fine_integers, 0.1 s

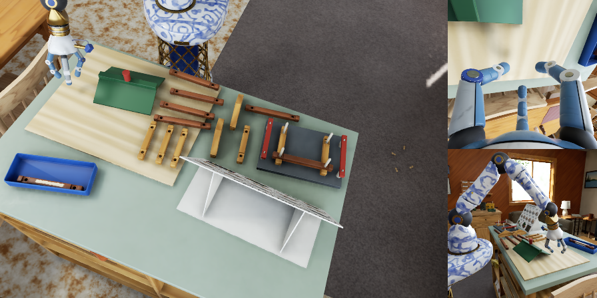R 471 -322 95, 35 -3 -94, 73 -62 29, 50, tips 0 -33 146, 29 17 147, -28 16 146. Base. Camera 1261 164 1022, -51 5 -86, -3 100 7
47094,-32156,9480,26358,12627,4554,5016,0,-3277,14636,2922,1668,14703,-2844,1640,14636,0,0,0

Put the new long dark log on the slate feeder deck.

41338,-32586,9234,26444,13925,3234,4995,0,-3331,14638,2896,1658,14696,-2852,1648,14630,3,1,0
